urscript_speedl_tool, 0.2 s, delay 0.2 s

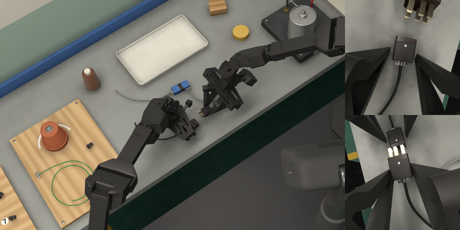R -37 1498 880, -45 86 -25, -51 -2 86, 24. L -101 1528 841, 33 93 17, 51 -2 -86, 36. Camera 1540, -9 86 50, 100 10 0

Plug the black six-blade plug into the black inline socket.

speedl(in_tool([0.000, 0.000, 0.000, 0.00, 0.00, 0.00]), a=5) # right
rq_move(181) # right
speedl(in_tool([0.006, -0.002, -0.026, 0.12, 0.43, -0.08]), a=5) # left
rq_move(117) # left
